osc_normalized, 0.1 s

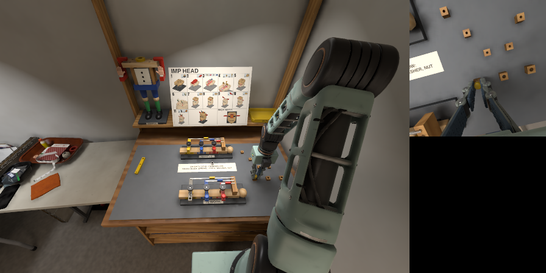R 440 -132 913, -1 0 -100, 0 -100 0, 15. Base. Camera 3 133 1587, 73 -2 -68, -2 -100 0

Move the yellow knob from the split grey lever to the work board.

[0.000, 0.000, 0.000, 0.000, 0.000, 0.000, 0.59, 0.000, 0.000, 0.000]
